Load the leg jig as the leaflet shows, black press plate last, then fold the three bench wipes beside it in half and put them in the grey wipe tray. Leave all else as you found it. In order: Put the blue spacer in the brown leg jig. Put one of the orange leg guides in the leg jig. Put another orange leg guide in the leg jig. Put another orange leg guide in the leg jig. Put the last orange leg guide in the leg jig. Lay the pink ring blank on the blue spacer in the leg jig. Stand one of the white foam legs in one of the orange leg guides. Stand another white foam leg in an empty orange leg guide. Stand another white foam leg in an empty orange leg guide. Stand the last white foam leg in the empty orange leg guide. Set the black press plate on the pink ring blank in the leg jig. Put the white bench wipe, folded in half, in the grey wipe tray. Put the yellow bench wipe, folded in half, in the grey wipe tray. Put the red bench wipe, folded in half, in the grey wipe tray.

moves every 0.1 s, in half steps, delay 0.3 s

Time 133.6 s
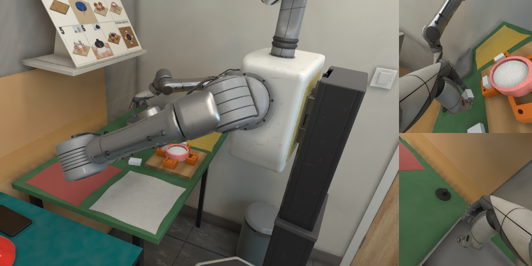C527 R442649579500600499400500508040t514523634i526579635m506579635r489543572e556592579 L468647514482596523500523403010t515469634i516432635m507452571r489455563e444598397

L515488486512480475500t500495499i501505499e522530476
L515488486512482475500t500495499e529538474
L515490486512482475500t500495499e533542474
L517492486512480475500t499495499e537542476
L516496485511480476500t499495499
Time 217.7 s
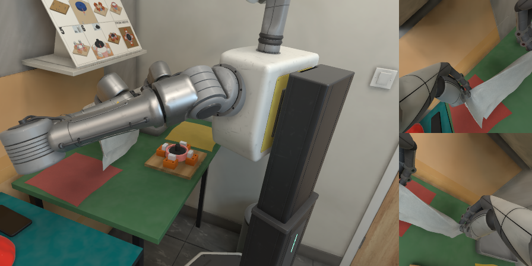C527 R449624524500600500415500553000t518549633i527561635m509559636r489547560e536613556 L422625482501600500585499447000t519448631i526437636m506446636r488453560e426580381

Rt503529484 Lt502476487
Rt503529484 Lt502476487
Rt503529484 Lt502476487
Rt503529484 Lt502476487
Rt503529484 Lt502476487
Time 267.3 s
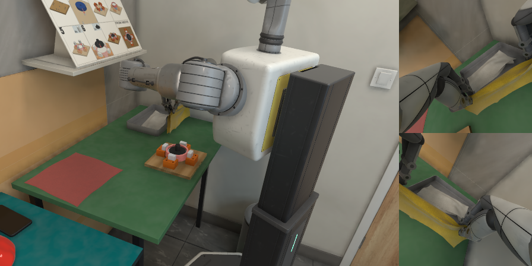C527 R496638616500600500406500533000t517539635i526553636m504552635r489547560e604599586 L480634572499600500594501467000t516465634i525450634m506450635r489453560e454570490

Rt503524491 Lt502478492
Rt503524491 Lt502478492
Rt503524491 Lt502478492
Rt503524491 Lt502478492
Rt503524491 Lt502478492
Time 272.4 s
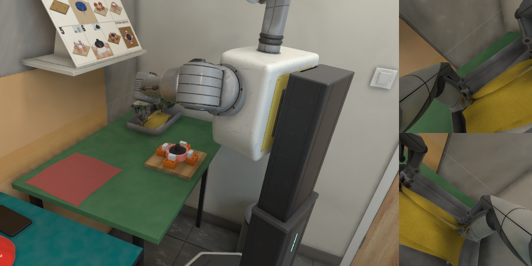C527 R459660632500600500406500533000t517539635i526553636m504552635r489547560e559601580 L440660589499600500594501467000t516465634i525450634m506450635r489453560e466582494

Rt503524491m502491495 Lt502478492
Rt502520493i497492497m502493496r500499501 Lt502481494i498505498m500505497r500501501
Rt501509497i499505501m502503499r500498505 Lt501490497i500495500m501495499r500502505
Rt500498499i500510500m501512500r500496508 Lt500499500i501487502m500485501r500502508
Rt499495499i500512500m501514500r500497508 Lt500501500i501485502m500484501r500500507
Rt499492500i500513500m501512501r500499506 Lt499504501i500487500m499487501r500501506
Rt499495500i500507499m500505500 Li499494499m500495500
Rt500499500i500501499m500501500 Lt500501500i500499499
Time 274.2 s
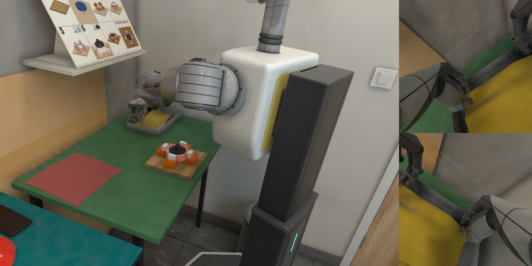C527 R452660635500600499406500533000t518546631i525562633m506562633r489543568e548596578 L436660591499600500594501467016t516465634i526434635m507433635r489457571e469580496

R515450490 L515450490
R526452488 L525450486
R531458485 L531458485
R524472489 L523472487
hold
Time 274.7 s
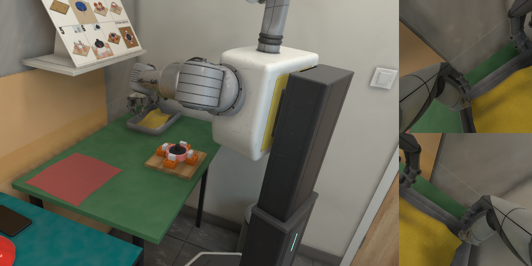C527 R451650635500600500406500533016t516535634i526566635m507567635r489544571e549593580 L436650591499600500594501467016t516465634i526434635m507433635r489457571e463573494

R502498496 L501498494
hold
hold
hold
hold
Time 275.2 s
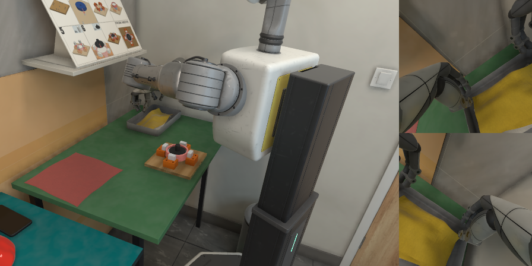C527 R455644634500600500406500533016t516535634i526566635m507567635r489544571e556594583 L440644589499600500594501467016t516465634i526434635m507433635r489457571e458569493

R497498478t500499500i500501500m500501500 L496498476t500501500i500499500m500499500
R495500456t499496500i500505500m500504500 L491500453t499505500i500495500m500496500
R491500434500502500500t499492500i500508500m500508500 L488502434t499508500i500492500m500492500
R487498422t498490500i500510500m500510500 L486500421499502498500t498510500i500490500m500490500
R488500412t498489500i500511500m500511500 L484502410t498511500i500489500m500489500
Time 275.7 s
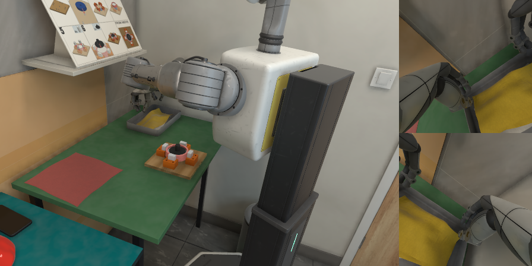C527 R455644632500600500406500533016t516534634i526567635m507567635r489544571e557595583 L440644588499600500594501467016t516465634i526433635m507433635r489457571e456569491

R488502408t498490500i500510500m500510500e503526486 L483504404t498510500i500490500m500490500
R487502403t499493500i500507500e499524484 L483504401499502498500e440492427
R487502403500502500500 L483504401e445492423
R485502404 L483504401i500499500e453492428
R485504404 L483504401e457494423
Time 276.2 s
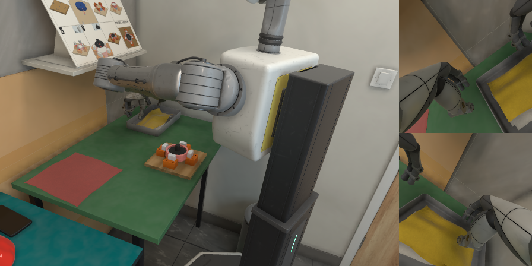C527 R452645612499600500406499534044t514521634i526581635m507581635r489544571e561603580 L436645567499600500594501466045t514479634i526419635m507419635r489457571e438567474

R486502406499500498500 L482504402e461494423
R485502407 L480504403497502499500e466494422
R480504408 L476504405e469490420
R473506408500502500500 L472508406e473496415
R467506409 L464508409e478494414
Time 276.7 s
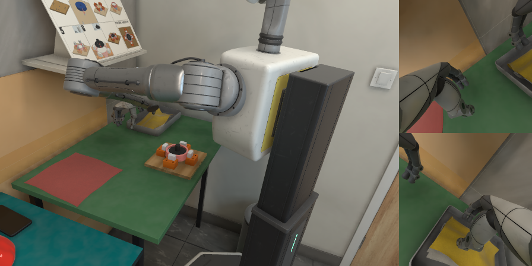C527 R448646586499600500406499535051t513517634i526584635m507584635r489544571e559611573 L431646541499600501594501465051t513483634i526416635m507415635r489457571e424565453

R462506413 L461508411500502500500e482490418
R463508414 L460508414e486486416
R463508414 L460510414e490488416
R463506414 L460508414
R463506414498502501500 L460508414
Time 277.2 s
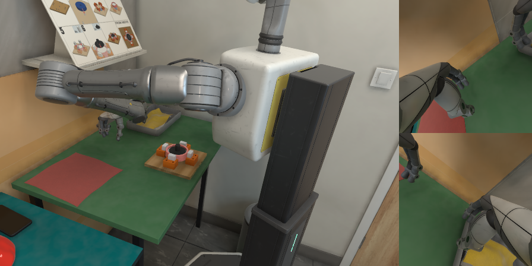C527 R440647562500600500407500536051t513517634i526584635m507584635r489544571e550616563 L422648516499600500593501463051t513483634i526416635m507415635r489457571e417563429

R463508414 L460508414
R463508414 L461508415500502500500e506482422
R464508416501500502500 L460508416e510482427
R463506417 L461508415e513484429
R461506415 L461506415e516484430
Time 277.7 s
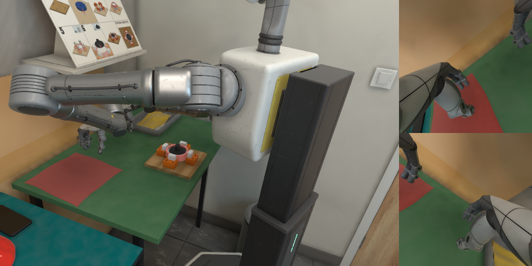C527 R429650538500600499407500537051t513517634i526585635m507584635r489544571e537618550 L410651492499600500593501463051t513483634i526416635m507415635r489457571e416560405

R463508414e451480453 L460508416e518482433
R464516416501502502500e446466473 L460516416500502500500e520488439
R465520420e446450480 L462522420e520494446
R470528436e452452478 L467530435e514504462
R477532453498500501500e461460477 L474532450
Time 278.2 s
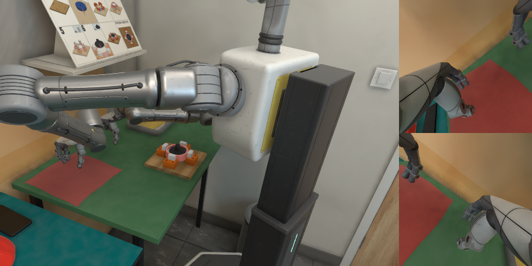C527 R418653515500600500407500537051t513517634i526585635m507584635r489544571e525616535 L399654469499600500592501462051t513483634i526416635m507415635r489457571e420554385

R483530466e469468482 L481530464
R489520479e477476486 L487522477
R495508489e486486490 L495510489
hold
hold
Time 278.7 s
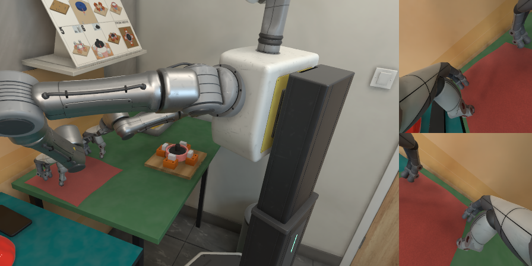C527 R409661499500600501408499538051t513517634i526585635m507584635r489544571e513605530 L390662453499600500592501461051t513483634i526416635m507415635r489457571e424555375

hold
hold
hold
hold
R506498501
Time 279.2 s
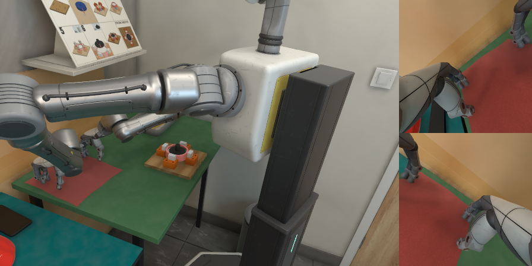C527 R408662497499600500408499538051t513517634i526585635m507584635r489544571e512603529 L389663452499600500592501461051t513483634i526416635m507415635r489457571e424556374

L505498504
R504498502
hold
hold
R504498499
R504504499 L503502501
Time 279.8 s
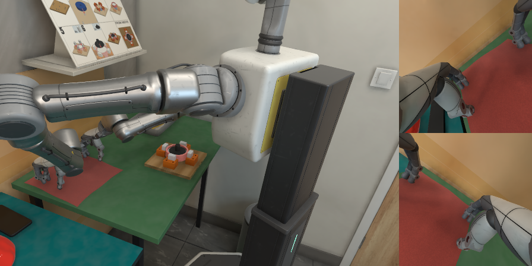C527 R409663498499600500408499538051t513517634i526585635m507584635r489544571e512603530 L389663452499600500592501461051t513483634i526416635m507415635r489457571e424556375

R503512501 L504512499
R503518501 L504518499
R503516501 L503514501
R503512501 L503506501
R503506501 L503502501
R504504499
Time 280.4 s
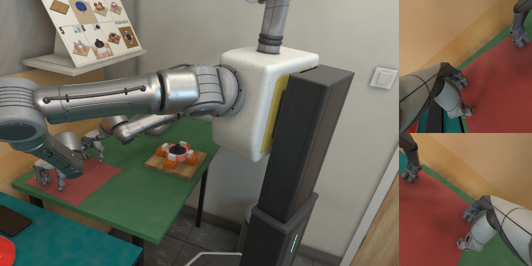C527 R409665498499600500408499538051t513517634i526585635m507584635r489544571e513604528 L390666452499600500592501461051t513483634i526416635m507415635r489457571e424558375

L503504501
hold
Rt500499500
R503506501
hold
R503504501 Lt500500499m501499500
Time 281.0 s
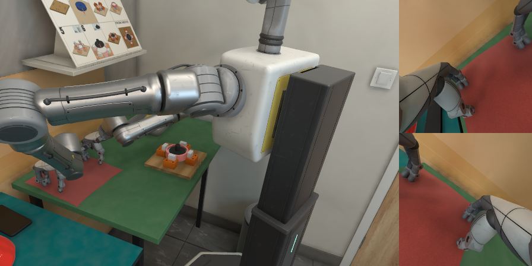C527 R409667498499600500407499538051t513517634i526585635m507585635r489544571e513605528 L389667452499600500592501461051t513483634i526416635m507416635r489457571e424559376

hold
Lm501499501
Lt500499500
Lm500499501
Rt501503500i500496500m500497500 Lt501496501i500503501m500503501
Rt501505500i500495500m500495500 Li500504500m500504500
Ri500495500 Lt501495500i500505500m500505500
Ri500495500 Lt501494500i500506500m500505500
Ri500495500m500501500 Li500505500m500505500
Rt501505500i500495500m500501500 Lt501495500i500505500m500501500
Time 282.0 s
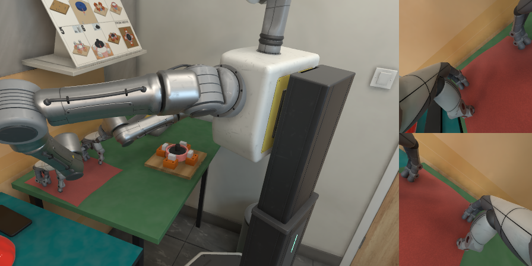C527 R409667498499600500407499538049t513517634i526581635m507584635r489544571e513605527 L389667452499600500592501462050t513484634i526417636m507417635r489457571e424559376

Ri500495500 Lt501495500i500506500
Rt501505500i500495500 Lt501494500i500506500
Rt501506500i500495500 Li500506500m500501500
Ri500494500 Lt501494500i500507500
Rt500502500i500494500 Lt501493500i500503499
